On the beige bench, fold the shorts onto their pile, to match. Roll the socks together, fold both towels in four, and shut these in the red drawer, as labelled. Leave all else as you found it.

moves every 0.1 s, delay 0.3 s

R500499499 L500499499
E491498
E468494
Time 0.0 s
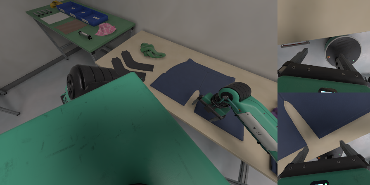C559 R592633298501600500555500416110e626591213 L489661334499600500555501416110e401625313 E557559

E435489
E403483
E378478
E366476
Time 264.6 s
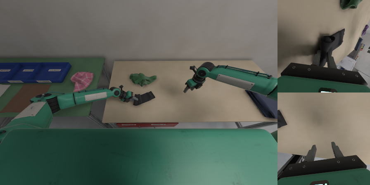C558 R595651352500600501594500535054e650568281 L492685349572569505569428505022e380609302 E500557

L500499498500500500490
L500500499500500500490
L500500499500500500493
L500500499500500500493
L499500499500500500494
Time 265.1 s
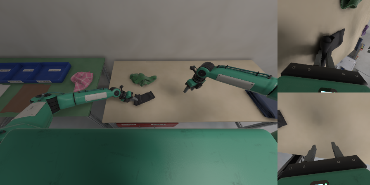C558 R595651352500600501594500535054e650568281 L492685349572569505569428505015e380609302 E500557

L499500499500500500494
L500500499500500500494
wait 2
L499499499
hold
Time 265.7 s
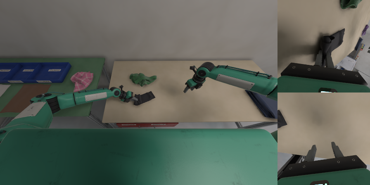C558 R595651352500600501594500535054e650568281 L492685349572569505569428504012e381609302 E500557

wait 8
L500498499500499503500
L500496499500499507500
L500495499499500510500
L500494499499499512500
L500493499499499513500
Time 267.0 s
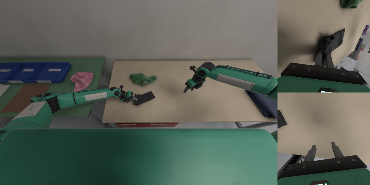C558 R595651352500600501594500535054e650568281 L492685349570571505571429505012e381609303 E500557

L500493499499499514500
L500493499499499514500e515487519
L500493499499499514500
L500493500498499514500
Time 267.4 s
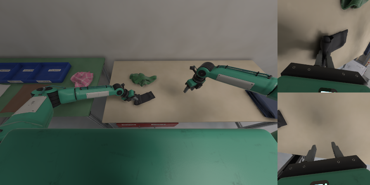C558 R595651352500600501594500535054e650568281 L493683349557582505582443507011e383603309 E500557

L501494499498499514500
L501494499499499514500
L501493500499498514500
L501494499498498514500
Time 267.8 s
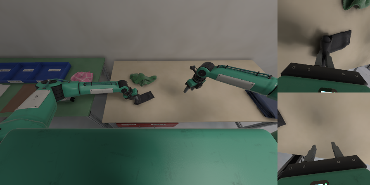C558 R595650351500600501594500535054e650568281 L493680349539592504592461509011e390598317 E500557

L501495499498499514500
L501496500499499514500
L502497500499499514500
L502498499498499514500e531492513
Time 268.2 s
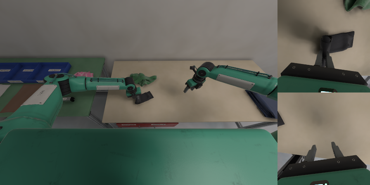C558 R595650351500600501594500535054e650568281 L494677349519598502597481513011e399594323 E500557

L502498499498499514500
L502499500498499514500
L502500500498499514500
L502499500498499514500
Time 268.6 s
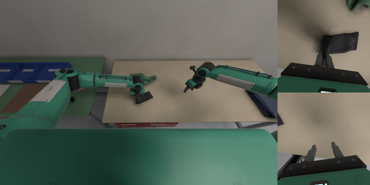C558 R594650351500600501594500535054e650568281 L495676349498600500599502514011e411591328 E500557

L503499500498499514500
L503499500498499514500
L504499500498500513500
L504499501498500513500
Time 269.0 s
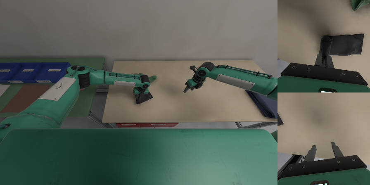C558 R594650351500600501594500535054e650568281 L496676350478597496596523516011e424590332 E500557

L504499500498499514500
L505500500498499514500
L506502501498499514500
L507504502498498514500
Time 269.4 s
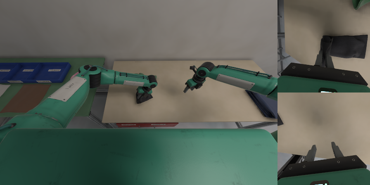C558 R594650351500600501594500535054e650568281 L498676350459591492589542515010e438590332 E500557

L508504501498498513500
L509505501499499510500
L510506502500499507500
L510507501
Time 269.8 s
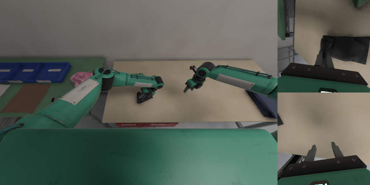C558 R594650351500600501594500535054e650568281 L501677351441580487578561515010e455593329 E500557

L510507501500499501500
L508506501
L505503501
L502501500
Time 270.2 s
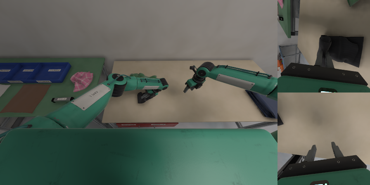C558 R594650351500600501594500535054e650568281 L506680352432572485570569516010e469597323 E500557

hold
hold
hold
hold
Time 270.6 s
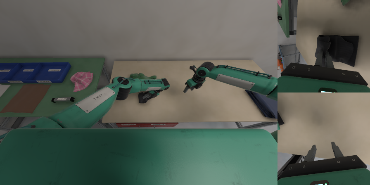C558 R594650351500600501594500535054e650568281 L509682353432572484570569516010e475599320 E500557

hold
L498499498
hold
L498499499
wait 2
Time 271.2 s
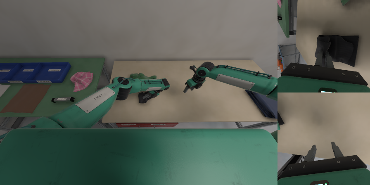C558 R594650351500600501594500535054e650568281 L508683353432572484570569516010e475599320 E500557

hold
L500500499501500497510
L501500499502500493513e491494509
L502500500502500489500
L503500500502500487506
L504500499503500486500
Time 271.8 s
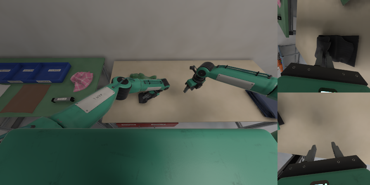C558 R594650351500600501594500535054e650568281 L509683353434573485571568517020e473598320 E500557

L504499500503499486506
L504499500503499486500
L505499500503500486508
L506499500503500486500
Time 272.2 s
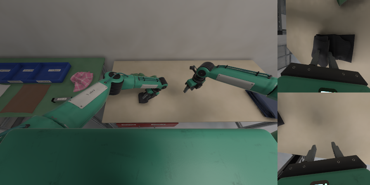C558 R594650351500600501594500535054e650568281 L511683353448584488582554519029e463595326 E500557

L507499501503500486505
L507497501503500486500
L506495500503500486500e477498503
L504490500503500487500e477496504
